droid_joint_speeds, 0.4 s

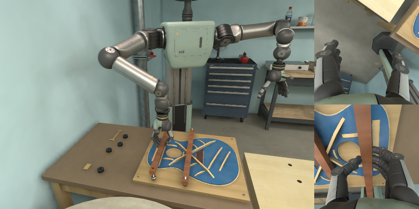R joints 80 46 -113 109 -63 -17 -95, 430 -238 86, 1 -1 -100, -41 -91 1, 21, tips 0 -19 144, 23 19 146, 0 19 146, -23 19 146. L joints 133 81 -137 126 -84 3 -137, 371 414 276, -1 1 -100, 0 -100 -1, 126, tips 0 76 145, 23 -74 147, 0 -74 147, -23 -74 147. Torso joints 930. Base. Camera 1226 -391 670, -90 15 -41, 17 98 -3

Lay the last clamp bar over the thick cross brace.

[-0.09, -0.04, -0.02, -0.10, 0.09, -0.04, -0.07, 0.95, 0.000, 0.000, 0.000, 0.000, 0.000, 0.000, 0.000, 0.000, 0.000, 0.000, 0.000, 0.000, 0.00, 0.00, 0.00, 0.00, 0.00, 0.00, 0.00, 0.00, 0.000, 0.000, 0.000, 0.000, 0.000, 0.000, 0.000, 0.000, 0.000, 0.000, 0.000, 0.000, 0.000, 0.000, 0.000, 0.000]
